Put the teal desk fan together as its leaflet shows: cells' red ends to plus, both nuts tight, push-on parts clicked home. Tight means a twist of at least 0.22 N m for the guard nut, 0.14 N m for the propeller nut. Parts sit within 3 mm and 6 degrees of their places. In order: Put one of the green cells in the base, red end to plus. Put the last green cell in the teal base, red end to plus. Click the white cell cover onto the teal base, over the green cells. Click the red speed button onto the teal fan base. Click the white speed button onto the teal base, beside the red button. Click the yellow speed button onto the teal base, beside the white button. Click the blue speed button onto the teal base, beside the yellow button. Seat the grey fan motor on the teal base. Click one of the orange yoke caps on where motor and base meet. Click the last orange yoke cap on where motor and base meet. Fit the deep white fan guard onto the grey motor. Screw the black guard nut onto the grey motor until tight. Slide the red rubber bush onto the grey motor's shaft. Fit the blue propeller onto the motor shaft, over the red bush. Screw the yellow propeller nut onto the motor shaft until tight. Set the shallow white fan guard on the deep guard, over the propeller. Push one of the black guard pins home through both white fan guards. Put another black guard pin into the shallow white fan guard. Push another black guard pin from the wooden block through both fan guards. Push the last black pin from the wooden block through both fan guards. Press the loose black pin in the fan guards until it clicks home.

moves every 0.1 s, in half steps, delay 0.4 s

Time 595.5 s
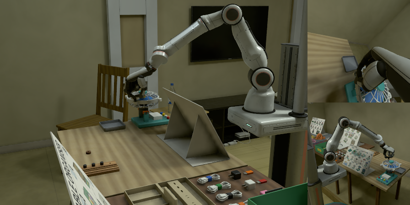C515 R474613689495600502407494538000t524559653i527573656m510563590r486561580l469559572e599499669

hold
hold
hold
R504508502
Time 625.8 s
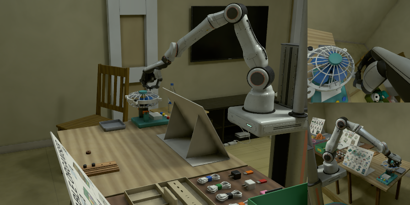C515 R494610739489599495408492538001t525550654i526581656m509563592r485560581l469558574e609497685

R500506498500500502500
R500512498
R500514498
R500510498
R500508496
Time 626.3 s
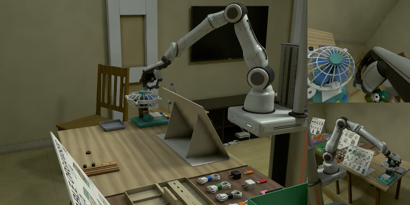C515 R494610739489599495408491538001t525550654i526581656m509563592r485560581l469558574e609497685

R500504498
hold
hold
R502502498
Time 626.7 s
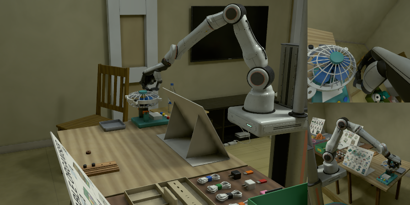C515 R493613738488599495408491538001t525550654i526581656m509563592r485560581l469558574e607498686

hold
hold
hold
R502504500
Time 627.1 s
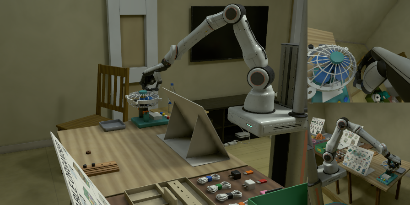C515 R493613738488599495408491538001t525550654i526581656m509563592r485560581l469558574e607498686

R502506500
R502508498
hold
hold
Rt499503499i500498500
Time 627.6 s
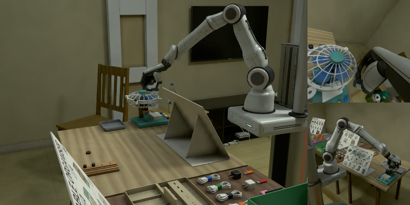C515 R493614739488599495408491538001t525550654i526581656m509563592r485560581l469558574e607498686

Rt499501499i500499500m500500502r500500502l501500501
Ri500499500m500500503r500499503l501499502
Rm500500503r500499503l501499503
Rt500502500i500498500m500500503r500499502
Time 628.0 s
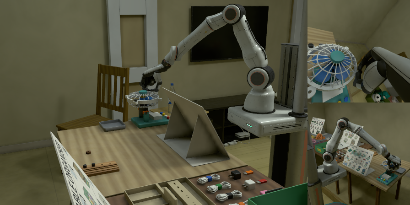C515 R493615738488599495408491538000t525551654i526580656m509563592r485560581l469558574e607498686

hold
Rt500501500i500499500
Rm500500499
Rt500499500i500501500r500500499
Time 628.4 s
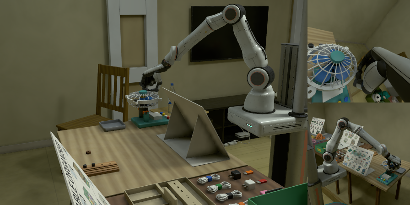C515 R493615738488599495408491538000t524551653i526580656m509563595r486559584l469557577e607498686

Rt500498500
Rt500497500i500502500
Rt500495500i499506499m500500502r500500502l500500501
Rt501492500i499509499m500498505l500500502
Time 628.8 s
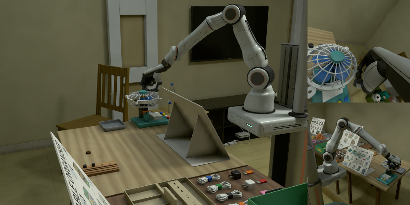C515 R493615738488599495408491538000t524551654i526581657m509562595r486559585l469557577e607498686

Rt501495501i499508500m499499508r500501505
Rt500497501m499500507r500501504l500500502
Rm500500503r500500503l500500502
Rm500501503r500500503l500500502
